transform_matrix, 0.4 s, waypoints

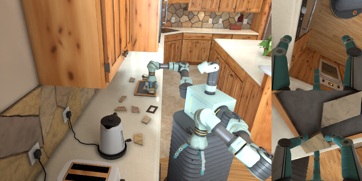R 109 -666 48, -1 0 -100, -98 -18 1, 54, tips 0 -35 146, 30 17 146, -31 18 147. L 363 319 148, 17 5 -98, -89 -42 -18, 142, tips 0 82 147, 71 -41 147, -71 -41 147. Base. Camera 901 911 891, -33 -83 -44, -93 37 1
right matrix: 0.183 -0.983 -0.013 0.109 -0.983 -0.183 0.002 -0.666 -0.004 0.012 -1.000 0.048; gripper: 0.054; thumb: 0.000 -0.035 0.146; index: 0.030 0.017 0.146; middle: -0.031 0.018 0.147
left matrix: 0.426 -0.888 0.174 0.363 -0.904 -0.423 0.053 0.319 0.026 -0.180 -0.983 0.148; gripper: 0.142; thumb: 0.000 0.082 0.147; index: 0.071 -0.041 0.147; middle: -0.071 -0.041 0.147
base: 0.000 0.000 0.000

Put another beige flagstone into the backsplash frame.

right matrix: 0.197 -0.975 -0.102 0.111 -0.979 -0.201 0.029 -0.668 -0.049 0.094 -0.994 0.041; gripper: 0.039; thumb: 0.000 -0.027 0.144; index: 0.019 0.011 0.143; middle: -0.019 0.010 0.143
left matrix: 0.426 -0.888 0.173 0.363 -0.904 -0.424 0.052 0.319 0.027 -0.179 -0.983 0.148
